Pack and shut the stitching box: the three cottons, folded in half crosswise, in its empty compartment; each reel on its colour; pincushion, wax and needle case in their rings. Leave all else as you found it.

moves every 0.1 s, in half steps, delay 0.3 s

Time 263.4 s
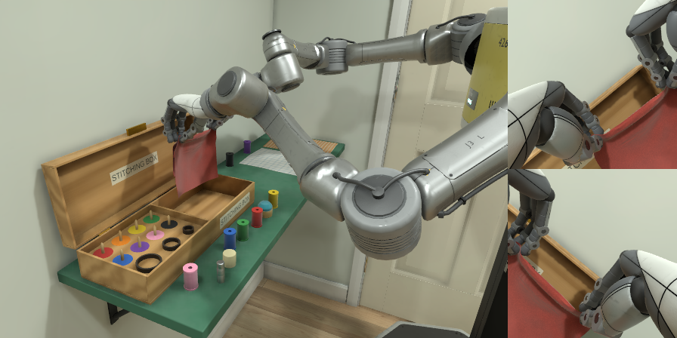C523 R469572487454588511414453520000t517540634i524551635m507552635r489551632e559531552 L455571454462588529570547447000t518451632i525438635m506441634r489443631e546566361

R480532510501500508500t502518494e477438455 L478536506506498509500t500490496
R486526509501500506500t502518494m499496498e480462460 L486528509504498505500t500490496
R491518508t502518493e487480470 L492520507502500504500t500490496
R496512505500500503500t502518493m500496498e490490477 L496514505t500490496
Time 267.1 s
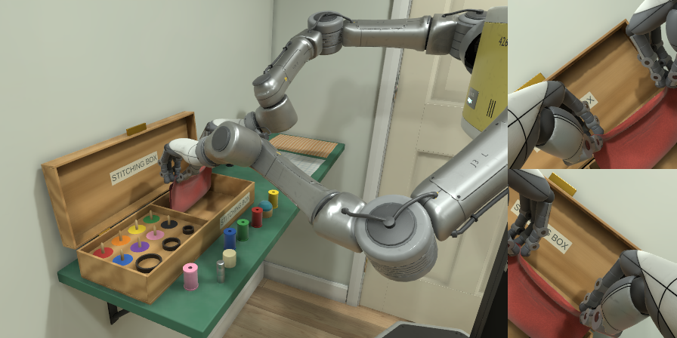C523 R469595484458590510412457521000t517541635i524552635m507553635r489551632e551515539 L455595451466590527572543446000t518451632i525438635m506441634r489443631e552575363

R511508496499500494500t502518494 L512508497t500490496
R508504499t502518494 L508504499498500499500t500490496
Rt502518494 L506500499498500499500t500490496
Rt502518494 Lt500490496
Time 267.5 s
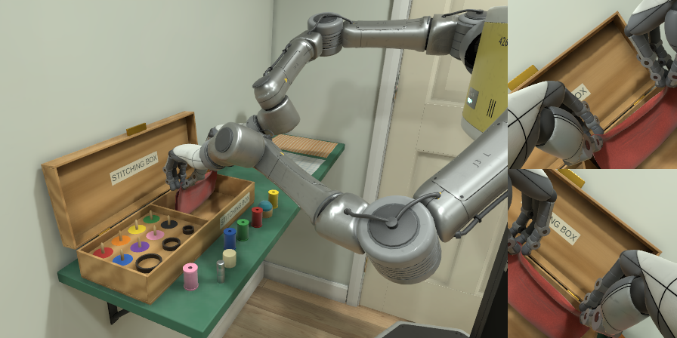C523 R472599483463593509410462521000t517541635i524552635m507553635r489551632e551516538 L458599450470592524574538445000t518451632i525438635m506441634r489443631e553575361

Rt502518493 Lt500490496
Rt502518493 Lt500490496
Rt502518494 Lt500490496
Rt502518494 Lt500490496
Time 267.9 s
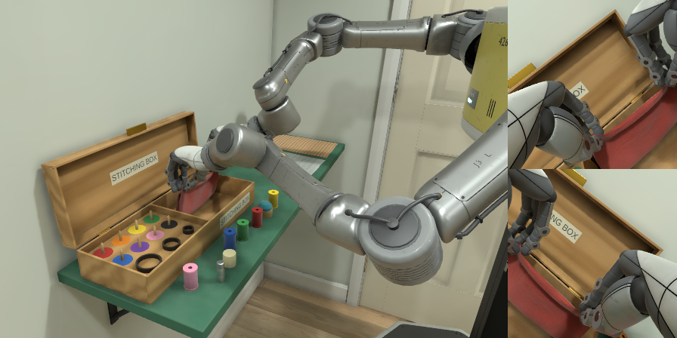C523 R472599483463593509410462521000t517541635i524552635m507553635r489551632e551516539 L459599450470593523574538444000t518451632i525438635m506441634r489443631e553575361

R503498500t502518494 Lt500490496
R506502499500500497500t502518493 L504500501498500499500t500490496
R508504499498500496500t502518493 L507504498497500498500t500490496
R511508496498500493500t502518494 L511508496496500495500t500490496
R514510495499500492500t502518494 L514510495495500494500t500490496
R518512493498500489500t502518494 L516512495494500491500t500490496
R519514492497500488500t502518494 L519514495493500490500t500490496
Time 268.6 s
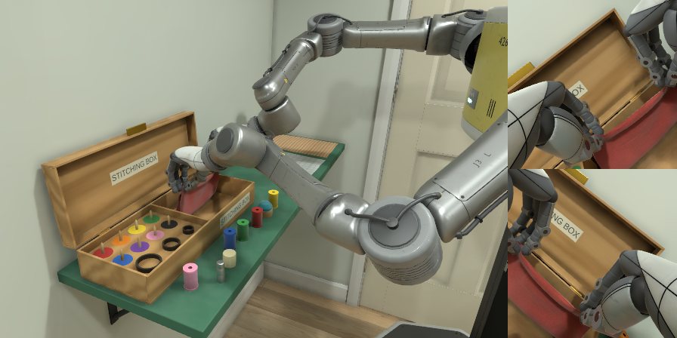C523 R473600482465593508409464521000t517541634i524552635m507553635r489551632e551516539 L459600449472593522575536444000t518451632i525438635m506441634r489443631e553575360

R519516492497500488500t502518494m499495498 L520514493490500490500t500490496
R519516492497500488500t502518494 L519516492490500490500t500490496
R520516493497500488500t502518493 L519516492493500490500t500490496
R520518493497500488500t502518493 L519516495493500490500t500490496
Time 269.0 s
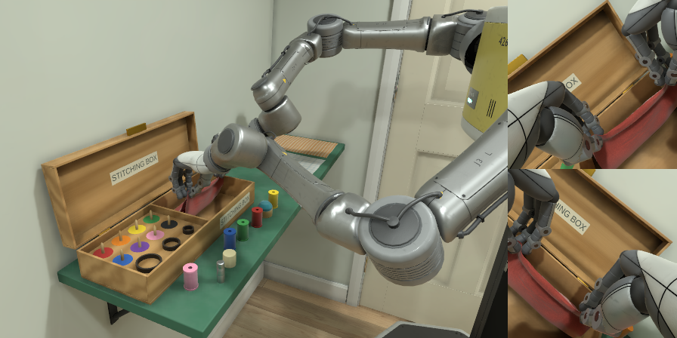C523 R477603481473596507406472522000t517541635i525552635m507553635r489551632e551517538 L463603448478596517577528442000t518451632i526438635m506441634r489443631e552574359

R519518492495500486500t502518493 L519516495491502488500t500490496e490488497
R518516493497500488500t502518494 L519516495491502488500t500490496e488488499
R515516494497500488500t502518494 L515518494493500490500t500490496e490492503
R511518496497500490500t502518494 L510518497493500492500t500490496
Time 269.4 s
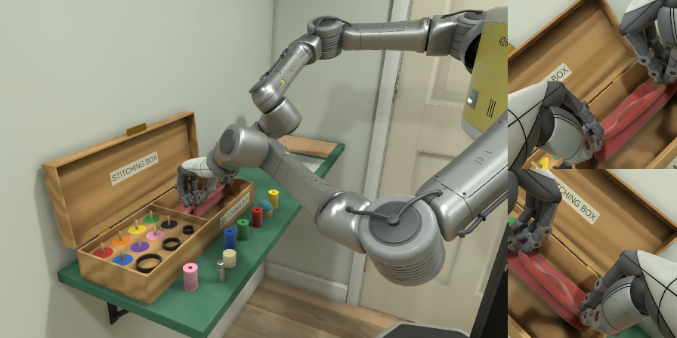C523 R481607479482598504404482522000t517541635i525552635m506552635r489551632e551518538 L467607446485598511579519441000t518451632i526438635m506441634r489443631e551572358

R504522501497500490500t502518493 L503520500495500494500t500490496
R499524504t502518493 L498522503495500494500t500490496
R496522505499500494500t502518493 L496520505t500490496
R496518505498500496500t502518493 L496516505497500498500t500490496
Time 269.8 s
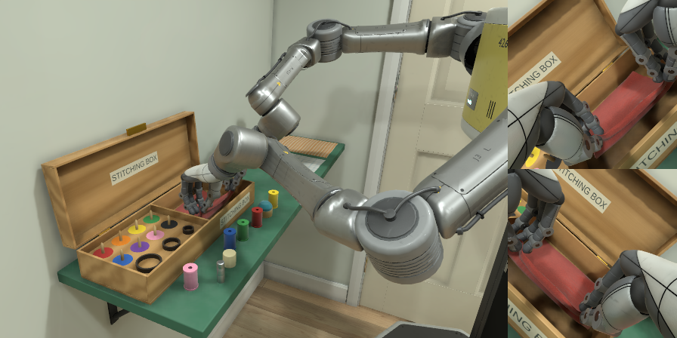C523 R483612477490600502403490523000t517541635i525552635m506552635r489551632e551521537 L469612445492599506579510440000t518451632i526438635m506441634r489443631e550571359

R498510503t502518494 L499512502t500490496
R499504502498500499500t502518494 L500506503498500499500t500490496
R502502501t502518494 L502502501t500490496
Rt502518493 Lt500490496
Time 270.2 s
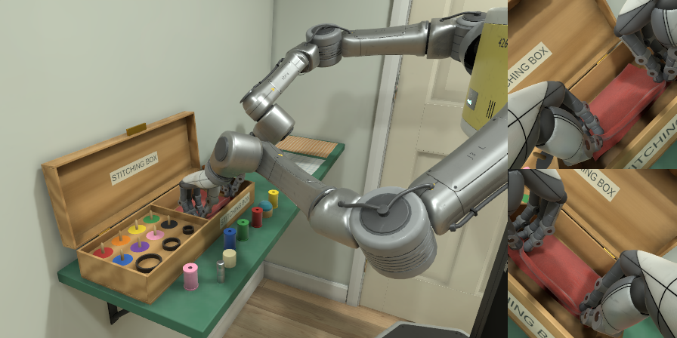C523 R482617478494600501403494523000t517541634i524552635m506552635r489551632e551524536 L468616445495600504579506440000t518451632i526438635m506441634r489443631e549571361

Rt502518493 Lt500490496
Rt502518493 Lt500490496
Rt502518494 Lt500490496
R502498501t501513495i499494497m500499498r500503500 Lt500495498i498507498m500501500r500499500
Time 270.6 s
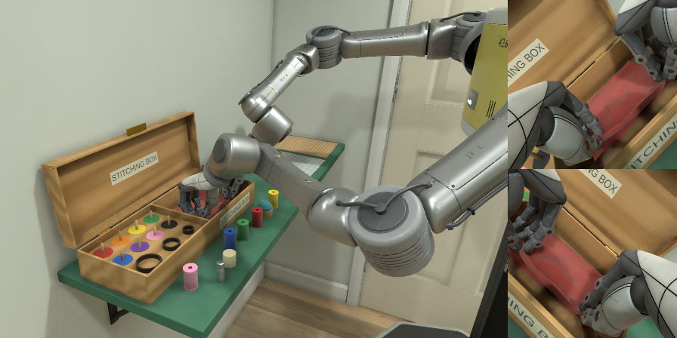C523 R482617478495600501403495523000t517541634i524552635m506552635r489551632e551524536 L468617445496600503580505440000t518451632i526438635m506441634r489443631e549571362

Rt500505498i500503500m501505500r500507500 L502498501t499503501i499504499m500499500r500497500
Rt500499500i500507501m501508501r500508500 Lt498508502i500501500m500498501r500496500
R502498501i500511501m500508501r500507500 Lt498508502
Ri500512501 Lt499507501r500498500
Ri501510500 Lt500502500
Ri500501499r500501500
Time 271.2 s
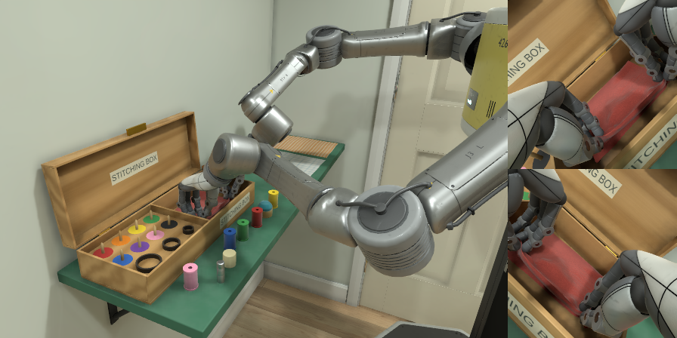C523 R482617478495600501403495523001t517540634i524555636m507559635r489559631e551524536 L468617445496600503580505440001t517457634i525439635m506439635r489440631e549571362

Rt500499500i500498499m500501500r500502500 Lt500501500i500498500m500498500r500498500
Rt500498500i500499500m500502500r500503500 Lt500502500i500497500m500497500r500497500
R500498500i500501500 L500498500
Rt500498500
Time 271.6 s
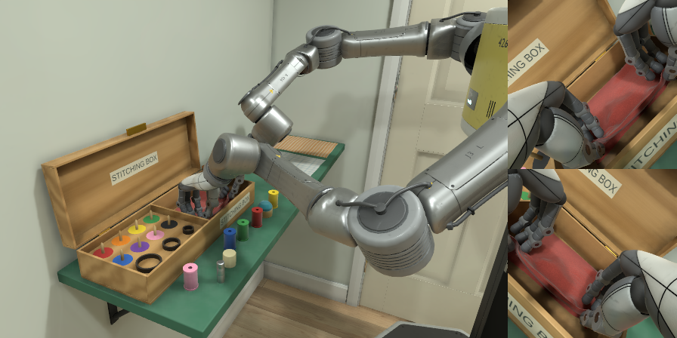C523 R482617478495600501403495523006t517540634i525564636m506562635r489562631e551524536 L468617446496600503580505440005t517461634i525439635m506439635r489438631e549571362

Rm500501500 Lt500502500i500498500m500498500r500498500
R502498501t500497500i500503500m500503500r500503500 L502496501t499503500i500497500m500497500r500498500
L500496503m500498500r500498500
Rr500502500
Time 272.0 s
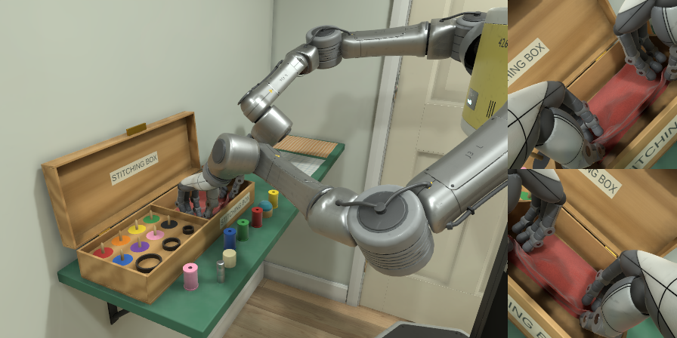C523 R482617478495600501403495523010t516537634i525564635m506563635r489564631e551524536 L468617445496600503580505440010t516462634i525436635m506436635r489435631e549571362

Rt500499500 Lt500502500i500498500m500498500r500498500
R502496501t500497500i500502500m500503500r500502500 Lt500503500i500498500m500497500r500497500
R500496503t500499500i500501500m500501500r500501500 L502496501t500502500m500498500r500498500
Rt499496500i500504500m500504500r500504500 L500496503t499504500i500496500m500496500r500496500
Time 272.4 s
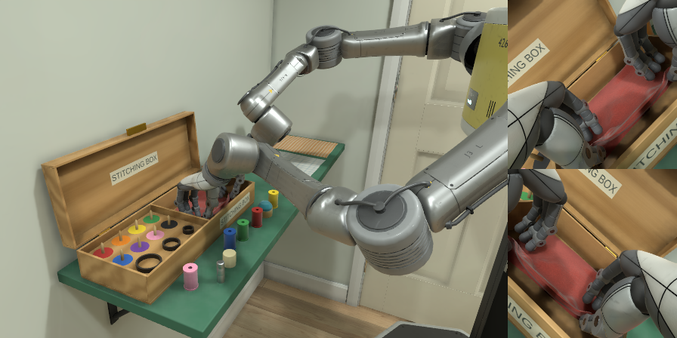C523 R482617478495600501403495523015t516535634i525567635m506566635r489567631e551524536 L467617446496600503580505440016t516465634i525433635m506434635r489433631e549571362

R499498502i500504500m500504500r500504500 Lm500497500
hold
L500498500
hold
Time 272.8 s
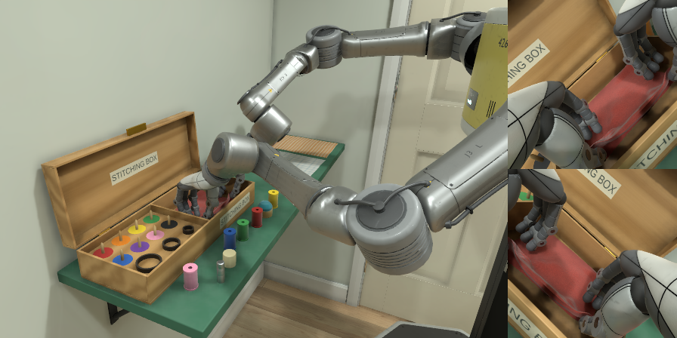C523 R481617479495600501403495523021t515532634i525570635m506570635r489570631e551524536 L467617446496600503580505440023t515469634i525430635m506429635r489429631e548571363

hold
R504492501 L504492501
R504486501 L504486501
R503478500 L503478500
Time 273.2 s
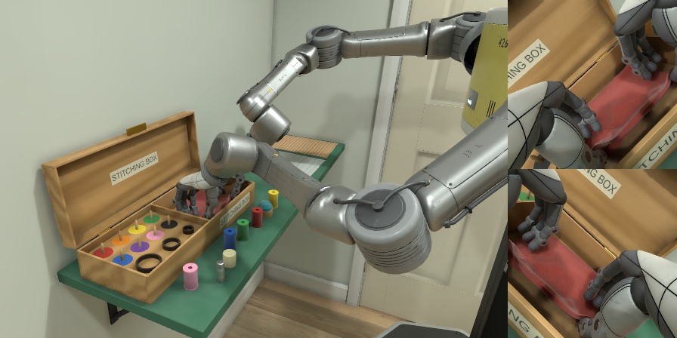C523 R481617479495600501403495523025t515530634i525572635m506572635r489572631e551524536 L467617446496600503580505440026t515471634i525428635m506428635r489428631e548571363

R503472500 L503474500
R502468501502500501500 L503468500
R502464501 L502464501502500501500
R500462503502500501500 L499462502
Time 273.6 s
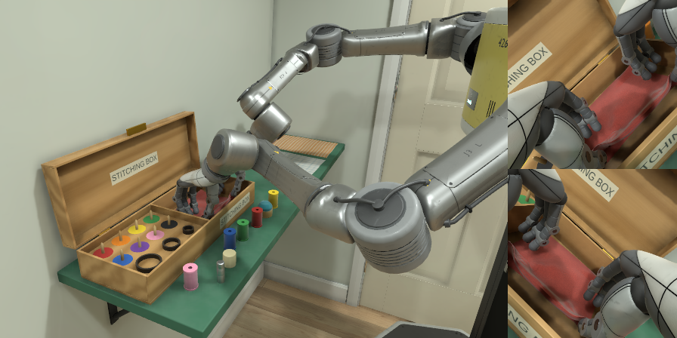C523 R481614478495600501403495523025t515530634i525572635m506572635r489572631e551521537 L467614446496600503579506440026t515471634i525428635m506428635r489428631e548570362

R498462503500500503500 L496462502503500502500
R496468505500500503500 L496466505
R498474503500500503500 L498474503500500503500
R499482502 L499482502
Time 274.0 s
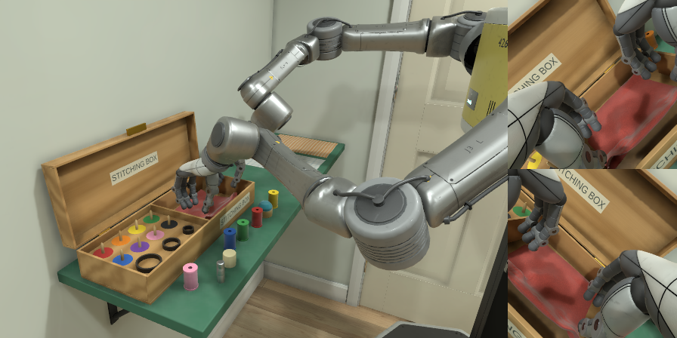C523 R481607479494600502403493523025t515530634i525572635m506572635r489572631e551516538 L467607446495600504579507440026t515471634i525428635m506428635r489428631e546567361

R499488502 L499488502502500501500
hold
hold
hold
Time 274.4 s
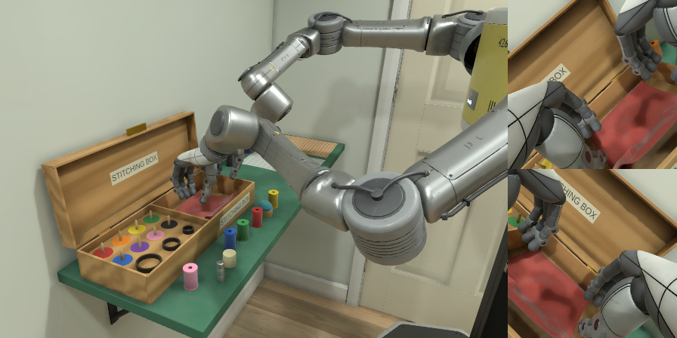C523 R480602479492600502403492523025t515530634i525572635m506572635r489572631e551514539 L466602447493600505579508440026t515471634i525428635m506428635r489428631e545566361

R502500501500500503500i500499500m500499500r500499500 L500500500t500499500i500501500m500501500r500501500
R499504502501500506500t500502500i500498500m500498500r500498500 L500502500500500503500t500498500m500502500r500502500
R496508502502500507500t500505499m500499499r500498500 L499506502504500505500t500497500m500501500r500503500
R494510501502500507500t501509498i500496499m500498499r500496500 L496512502505500506500t501493498i499503499m500502499r500504500
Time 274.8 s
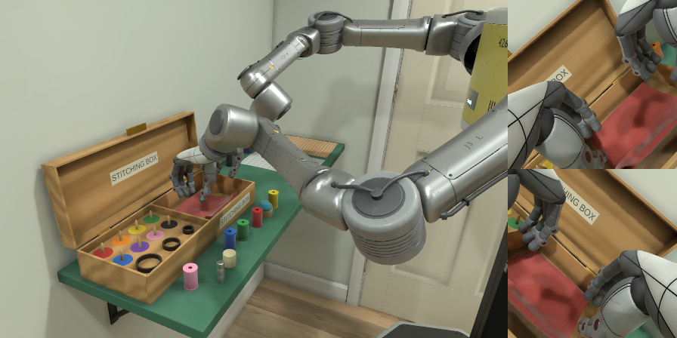C523 R479602480491600502403491523025t515530634i525572635m506572635r489572631e551514539 L465602447493600506579509440026t515471634i525428635m506428635r489428631e545566361

R493514502503500510500t500502500i500497500m500497500 L494514501506500509500t500498500i500503500m500503500
R492516504502500511500t500501500i500499500m500500501r500496500 L495514504506500509500i499500500m500501500r500503500
R491516506502500511500t500505499i499496499m500499500r500497500 L495516504506498509500t500496500i500502500m500501500r500503500
R489516504503500512500t500500501i500498500m500498500r500497500 L493518502506498509500t500500501i500502500m500502500r500503500
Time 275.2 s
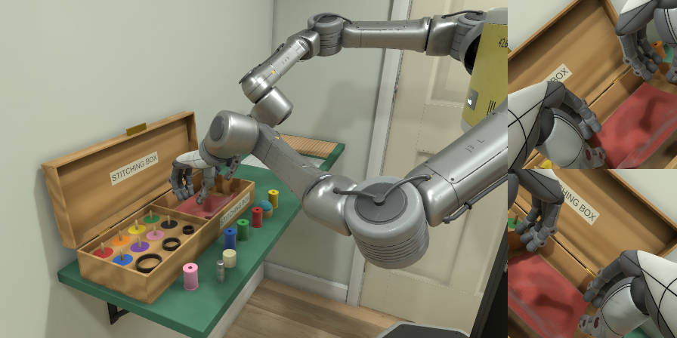C523 R477604480486599504404486523015t516537633i525568635m506569635r489568632e551516538 L464604447489599509579514440018t516465633i525431635m506431635r489432631e547568361

R490518503503500512500t500501501i500497501m500495500r500497500 L493518502507500510500t500497500i500504500m500504500r500503500
R490520503503500512500t500501501i501497501r500497500 L493520502507500510500t500497500i500504500m500504500r500503500
R492524504502500511500i500496500m500495500 L493524502507500508500t501496500i500504500m500505500
R494528505503500510500t500504499i500497499m500499500 L495528504505500506500i500504500
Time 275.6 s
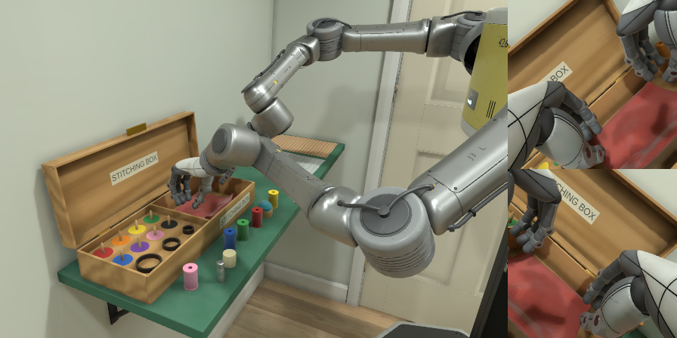C523 R474608481478597505405477522012t516537634i525565635m506566635r489564632e550520536 L462608448482598513578522441015t516465634i525433635m506434635r489436632e550573361

R495530504502500507500t501510497i499495498m500497499 L498530503505500506500t500497499i500501500m500501500
R499528502501500506500t500501500i500499500m501500500 L499528502504500505500t500500501m500501500
R502520501501500506500t500502499i500498499m500498499 L499522502502500504500t500498500i500501500
R500514503t500506498i499496499m500497499 L500514503t500492498i499505499m500502499
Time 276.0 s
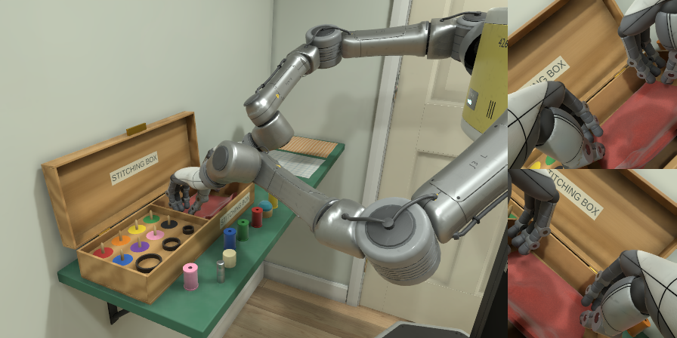C523 R472614481472596507407471522002t517543633i525560635m506563635r489562632e550525534 L460614448477596517577528442006t517460634i525438635m506438635r489438631e553577363

Rt499497501i500502501m500499501 L502504501500500503500t500499500i500499500m501500500
Lt500503500i501499500
R503498500m500501501 Lt499504501i501499501m500499501
hold
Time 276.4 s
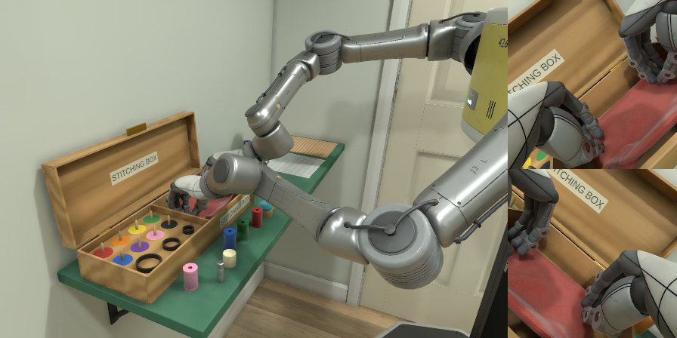C523 R472618482470595507407469522000t518545633i524559635m506560635r489562632e550528533 L459618449476595518576530443000t518456633i524440635m506439635r489438631e555580364

hold
L502500501
hold
L502500501
L502500501
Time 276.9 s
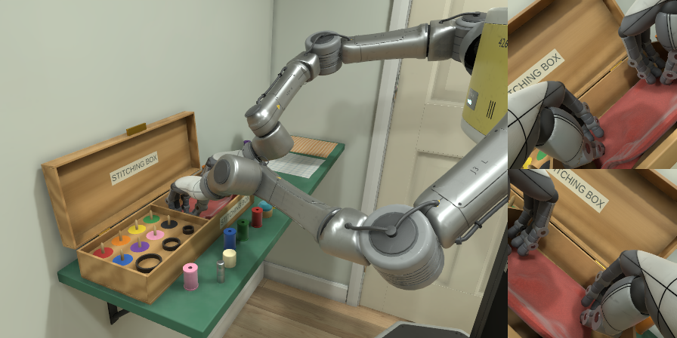C523 R472618482470595507407469522004t517541634i525561636m507561636r489562632e550528533 L459618448475595518576531443005t517460634i525439636m507438636r489438631e555580364

R502500501 L502500501
L502500501
R503498500 L502500501
L502500501
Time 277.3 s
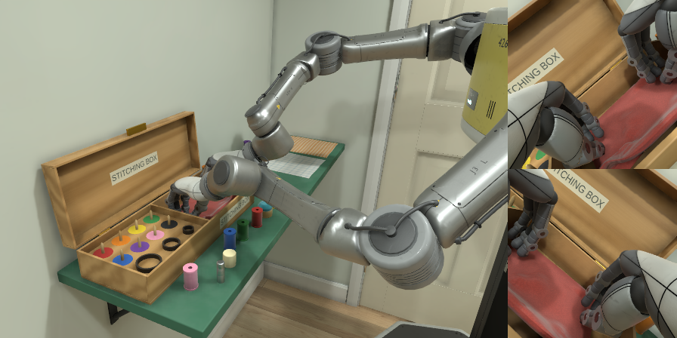C523 R472618482470595507407469522004t517541634i525561636m506561636r489562632e550528533 L459619448475595518576531443005t517460634i525439636m507438636r489438631e555580365

hold
hold
L502500501t500501500
R500500503 L500500503
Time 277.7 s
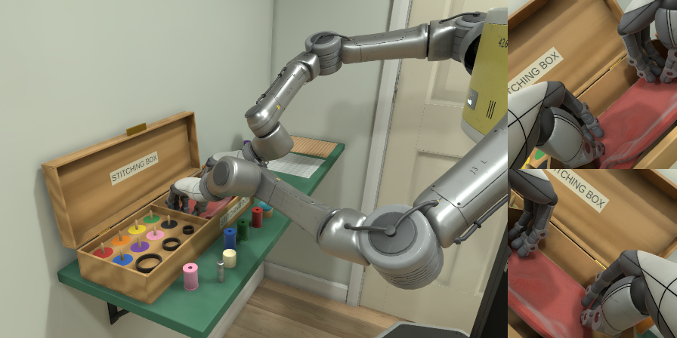C523 R472618481470595507407469522004t517541634i525561636m506561636r489562632e550528533 L459619449475595518576531443004t517460634i525439636m507438636r489438631e555580365

R498500503 L496500505
R498498503 L494498505
R495496504 L494498505
R494496505 L491498506
R494498505 L491498506
R494498505 L490498507
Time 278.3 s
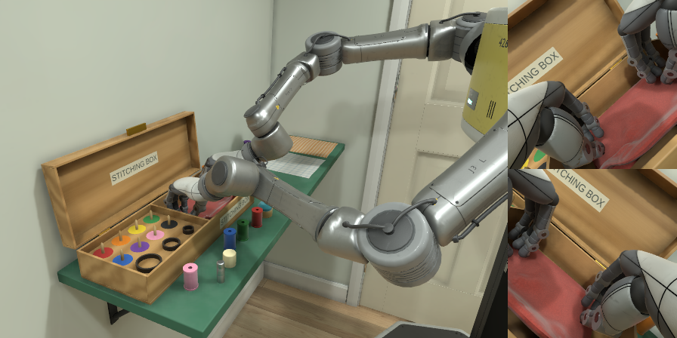C523 R471618482470595507407469522004t517541634i525561636m506561636r489562632e550528533 L458619449475595518576531443005t517460634i525439636m507438636r489438631e554579366

R494496505 L490496507
R494496505 L488496506
R494496505 L488498506
R495498504 L491498506
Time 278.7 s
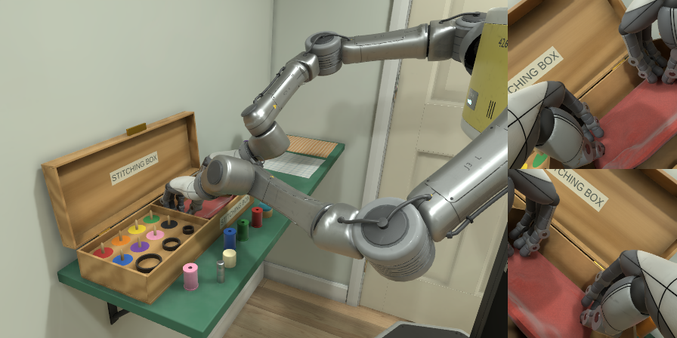C523 R469618483470595507407469522004t517541634i525561636m506561636r489562632e550528533 L455619451475595518576531443005t517460634i525439636m507438636r489438631e552578369

R495498504 L492498507
R498498503 L494498505
R498496503 L495498504
R498498503 L495498504m500498500
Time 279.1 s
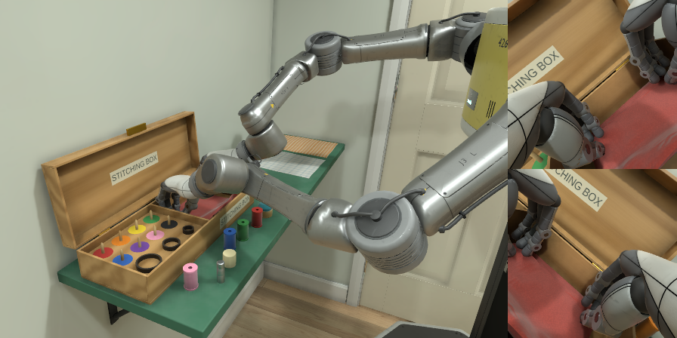C523 R467618484470595507407469522004t517541634i525561636m506561636r489562632e550528533 L452619452475595518576531443005t517460634i525439636m507438636r489438631e551577371

R498500503
Lm500497501
Lm500496501
hold
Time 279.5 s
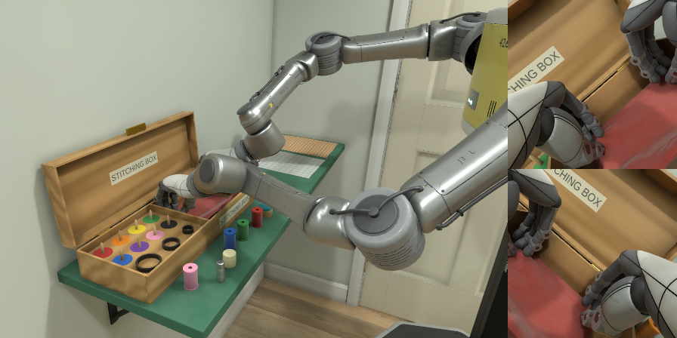C523 R466618484470595507407469521004t517541634i525561636m506561636r489562632e550528532 L451619452475595518576531443004t517460634i525439636m506441635r489438631e550577372

Lm500496501
R503496500 L502496501
R503494500500502500500 L504490501m500495502
R506492499500504500500 L507480498500500497500i500499500m500495501
R510488497500506500500 L511472496498500496500
R511488496500508500500 L518466493498500496500t500502500i500498500m500499500r500498500
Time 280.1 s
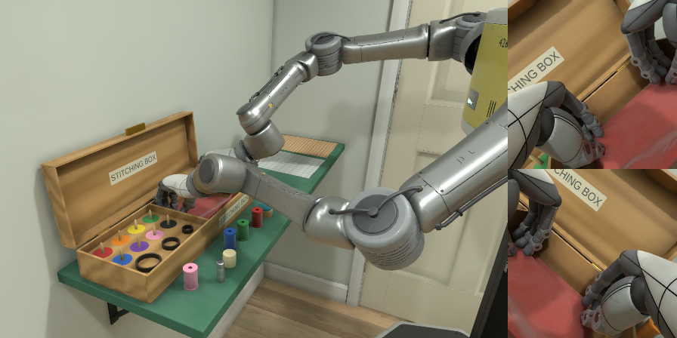C523 R466618484470595507407469522004t517541634i525561636m506561636r489562632e550528532 L451618452475595518576531443005t517460634i525439636m506439635r489438631e550577371

R512490494500510500500 L520462490496500495500m500501499
R514496491500510503500 L521460489495500494500t499504500i500497500m500500499r500497500
R514498491500510503500 L522460491493500492500i500497500
R514502491502510501500 L522462491494500491500i500497500m500498500r500497500
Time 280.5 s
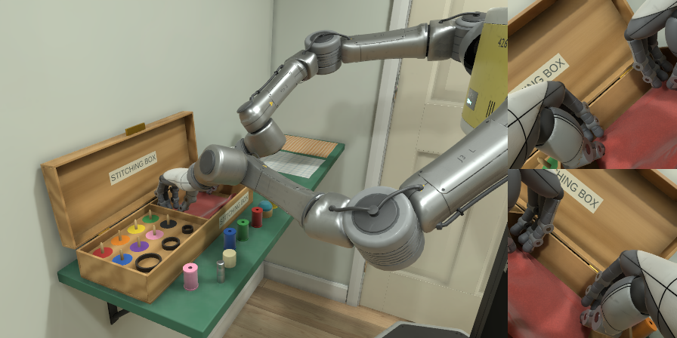C523 R467616484470595509409469526004t517541634i525561636m506561636r489562632e550527531 L453613451477596517577529443009t517461634i525438636m506435636r489437631e549574367

R514502491502510501500 L522460491496502492500t500502500i500497500m500497500r500497500
R512506494502508501500 L520462490495502494500t500503500i500497500m500497500r500497500
R508510496 L518470493495500494500r500498500
R503512500500502500500 L512478494496500495500t500502500i500498500m500498500r500498500
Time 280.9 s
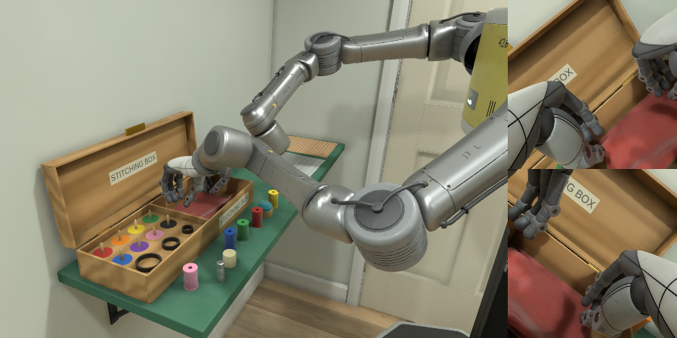C523 R470616482470595511411468533004t517541634i525561636m506561636r489562632e549529528 L458605449482597514578522442014t516465634i525434636m506434635r489433631e548570363

R502510501 L510482497498500496500
L506488499
R504500501
Rt500499500
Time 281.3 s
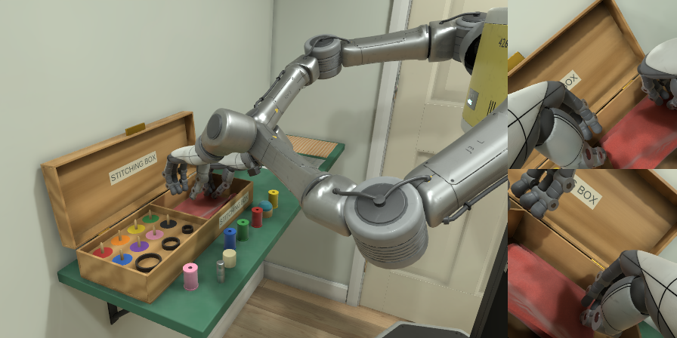C523 R471619481470594513413467536004t517541634i525561636m506561636r489562632e549531527 L461599447486598511579518441020t516468634i525431636m506431635r489430631e546567361

R502500501
Rt500498501
hold
R500500503t500497501
R496500505
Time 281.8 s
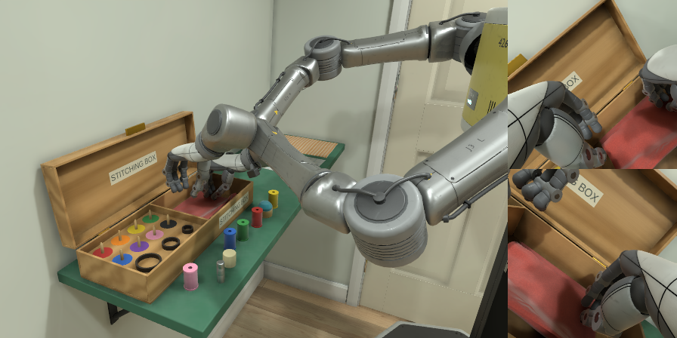C523 R471619481470594513413467536003t517541634i525561636m506561636r489562632e549531527 L461599447487599511579517441021t516468634i525431636m506430635r489430631e546567361

R494500505
R492500507
R491500508
R488500509
R488502509
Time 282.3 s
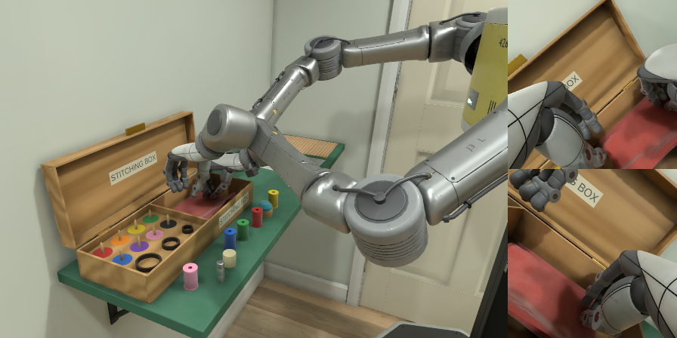C523 R470619481470594512412467536004t517540635i525561636m506561636r489562632e549531527 L461599447487599511579517441021t516468634i525431636m506430635r489430631e546567361

R490502507
R491500506
R494500505
R496500505
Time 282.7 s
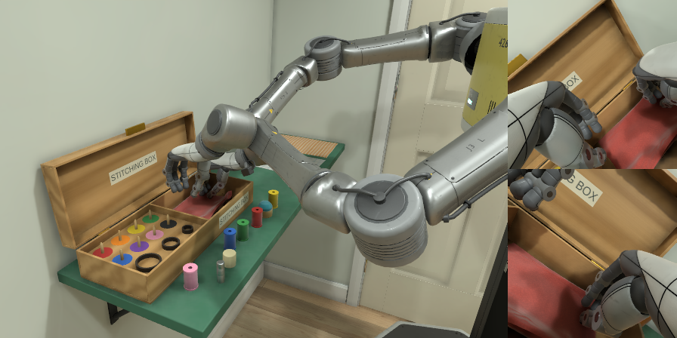C523 R467619483470595512412467536004t517540634i525561636m506561636r489562632e549531526 L461599447487599511579517441021t516468634i525431636m506430635r489430631e546567361

R498500503t500498500
hold
hold
hold
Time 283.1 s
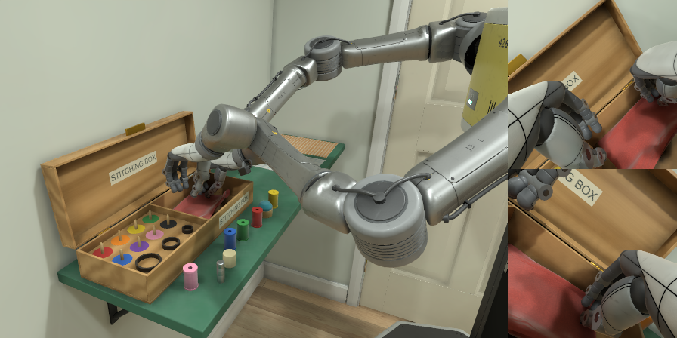C523 R466619483470595513412467536005t517540634i525561636m506561636r489562632e549531526 L461599447487599511579517441021t516468634i525431636m506430635r489430631e546567361

L500502503i500501500m500501500r500501500
L496510505t500498500i500502500r500502500
L494518508500498503500t500497500m500500501
L492524511502496504500t501493499i499504499m500501500r500504500
L489530512504496505500t500498500i500503500m500503500
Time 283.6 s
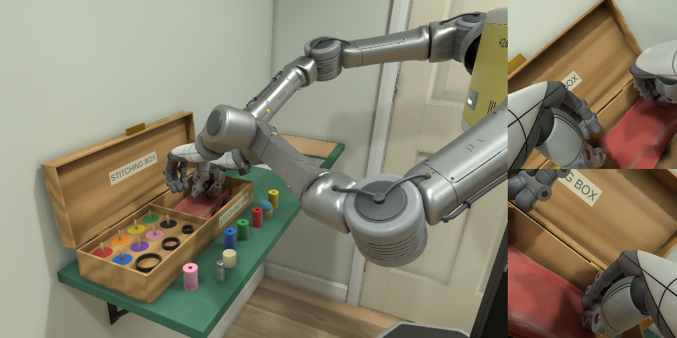C523 R465619483470594513413467536005t517539634i525561636m506561636r489562632e549531526 L461600447487599511579517441020t516468634i525432636m506431635r489431631e546567362

L486532512504496505500t500499500i500501500m500501500r500504500
L487534513504498505500t500495498i500503499m500502499
Rt500499501 L489536512501498506500t500499500i500502500m500503500r500502500
L490538510502496504500t500501500i500499500m500501500
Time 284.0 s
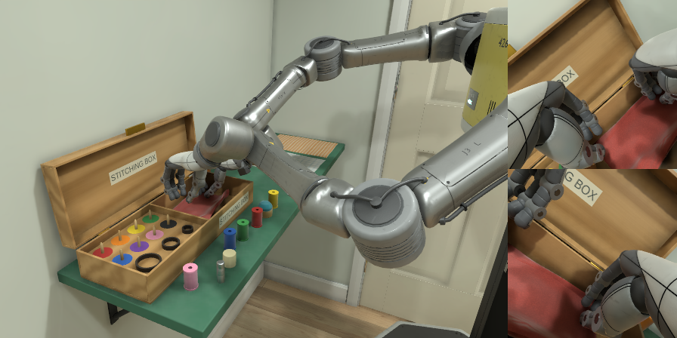C523 R465619483470594513413467536005t517539634i525561636m506561636r489562632e549531526 L458606449484598512580520443013t516463634i525435635m506433635r489435632e547571366

L491538508t500498500i500501500m500501500
L495534506500498503500t500501501i500501500m500501500
L499526502t500501500i500499500m500501500
L502518501t500495498i499503499m500503499
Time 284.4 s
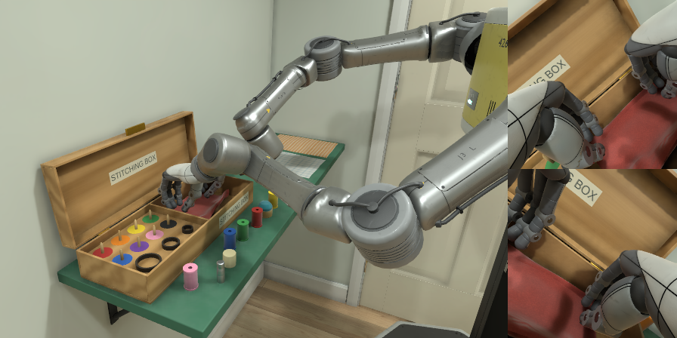C523 R465619483470594513413467536005t517540635i525561636m506561636r489562632e549531526 L455614452481597514580523445010t517462634i525436635m506435635r489437632e549575370

L502512501t500500501i500500501m500501500
Lt499500500i500499500
Lt500494499i500503499m500502500
Lt500501500i500501500m500499500r500501500
